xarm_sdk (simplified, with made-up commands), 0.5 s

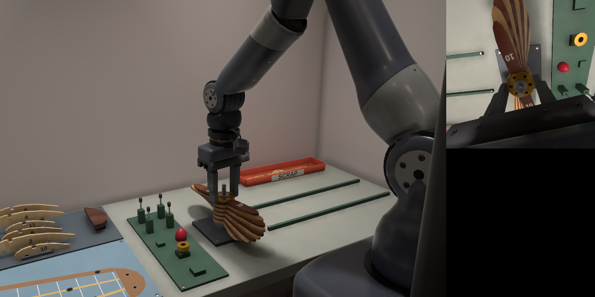R 483 103 91, 0 0 -100, -18 98 0, 49. Base. Camera -277 539 476, 83 -47 -30, -50 -87 0
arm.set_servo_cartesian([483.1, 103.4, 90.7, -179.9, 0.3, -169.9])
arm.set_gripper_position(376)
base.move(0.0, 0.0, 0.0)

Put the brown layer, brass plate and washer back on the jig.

arm.set_servo_cartesian([482.7, 103.0, 87.4, -180.0, 0.2, -170.0])
arm.set_gripper_position(469)
base.move(0.1, -0.1, 0.0)
